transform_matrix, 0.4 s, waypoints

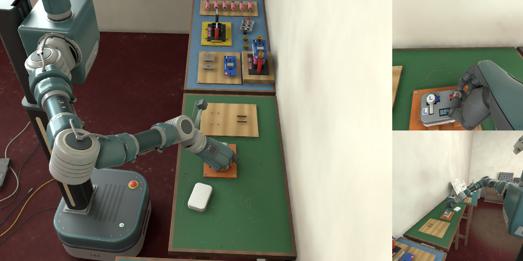R 563 -183 45, 17 43 -89, 92 -39 -2, 4, tips 18 32 106, 18 59 108, 7 44 64, -10 42 58, -22 42 52. Base. Camera 580 -992 1049, -9 67 -74, 99 13 0
matrix: 0.357 0.919 0.166 0.563 0.814 -0.394 0.428 -0.183 0.459 -0.018 -0.888 0.045; gripper: 0.004; thumb: 0.018 0.032 0.106; index: 0.018 0.059 0.108; middle: 0.007 0.044 0.064; ring: -0.010 0.042 0.058; little: -0.022 0.042 0.052
base: 0.000 0.000 0.000

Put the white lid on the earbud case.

matrix: 0.358 0.919 0.166 0.562 0.813 -0.394 0.427 -0.184 0.458 -0.018 -0.889 0.046; gripper: 0.011; thumb: 0.018 0.029 0.107; index: 0.018 0.065 0.108; middle: 0.007 0.044 0.071; ring: -0.010 0.040 0.062; little: -0.021 0.040 0.056
